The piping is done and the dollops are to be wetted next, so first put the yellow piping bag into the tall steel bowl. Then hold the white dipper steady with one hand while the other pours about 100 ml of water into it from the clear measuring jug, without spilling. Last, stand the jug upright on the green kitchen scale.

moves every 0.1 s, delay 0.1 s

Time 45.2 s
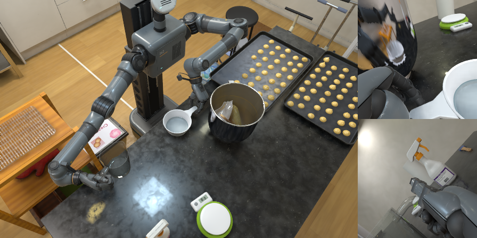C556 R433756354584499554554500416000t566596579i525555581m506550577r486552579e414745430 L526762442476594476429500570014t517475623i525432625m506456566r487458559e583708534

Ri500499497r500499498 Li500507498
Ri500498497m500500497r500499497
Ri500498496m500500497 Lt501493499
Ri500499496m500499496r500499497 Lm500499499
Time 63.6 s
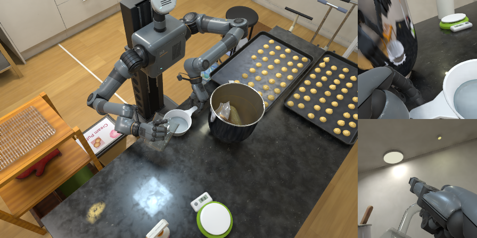C556 R495728388597522508521434428000t568595579i525542560m506542555r486542549e394775463 L526762442476594476429500570014t517474624i525433625m506455564r486457556e583708534

hold
hold
hold
hold
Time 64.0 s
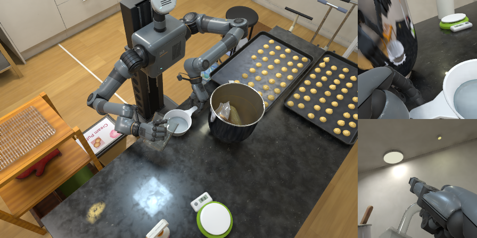C556 R495728388597522508521434428000t568595579i525542560m506542555r486542549e394775463 L526762442476594476429500570014t517474624i525433625m506455564r486457556e583708534

hold
hold
hold
hold
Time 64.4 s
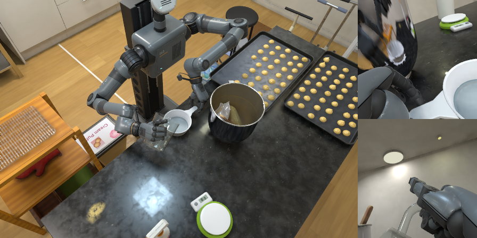C556 R495728388597522508521434428000t568595579i525542560m506542555r486542549e394775463 L526762442476594476429500570014t517474624i525433625m506455564r486457556e583708534

hold
hold
hold
hold
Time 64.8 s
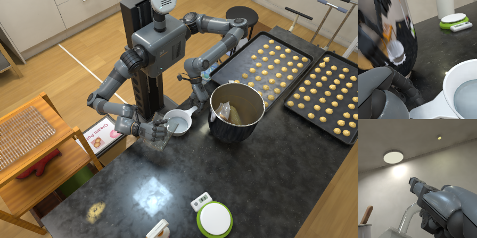C556 R495728388597522508521434428000t568595579i525542560m506542555r486542549e394775463 L526762442476594476429500570014t517474624i525433625m506455564r486457556e583708534

hold
hold
hold
hold
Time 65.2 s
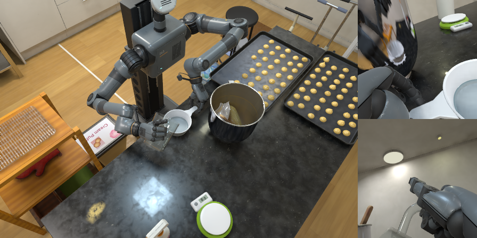C556 R495728388597522508521434428000t568595579i525542560m506542555r486542549e394775463 L526762442476594476429500570014t517474624i525433625m506455564r486457556e583708534

hold
hold
hold
hold
